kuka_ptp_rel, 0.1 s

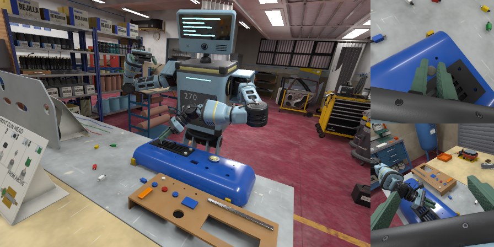R joints 58 61 4 135 -78 71 10, 345 -220 452, 57 77 -29, 81 -58 5, 110. L joints 87 31 -97 119 35 -54 -121, 446 -10 89, 51 -51 -69, -70 -71 1, 15. Torso joints 508. Base. Camera 1153 510 479, -83 -46 -33, -50 86 8

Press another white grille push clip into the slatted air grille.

R: PTP_REL {A1 0.11, A2 0.00, A3 -0.11, A4 0.03, A5 -0.04, A6 -0.01, A7 0.07}
L: PTP_REL {A1 -0.34, A2 -2.33, A3 -0.18, A4 0.69, A5 -0.67, A6 -1.14, A7 0.51}
L: GRIP(0.0)
